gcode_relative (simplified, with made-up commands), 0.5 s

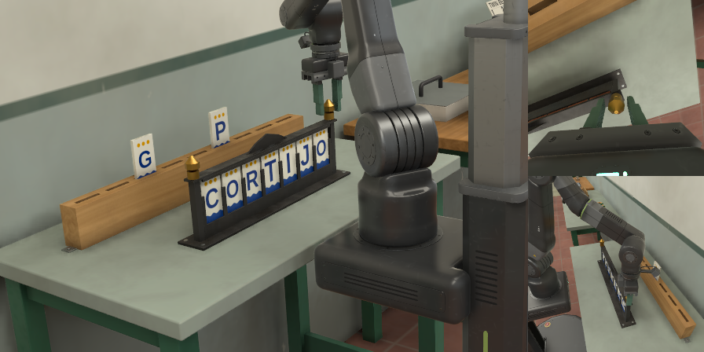R 416 -297 165, 0 0 -100, -28 -96 0, 40. Base. Camera -732 1320 671, 61 -73 -32, -78 -62 -7

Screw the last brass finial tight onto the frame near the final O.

G91 G1 X-0.2 Y0.3 Z0.0 A0.1 B0.0 C51.2 S39.6
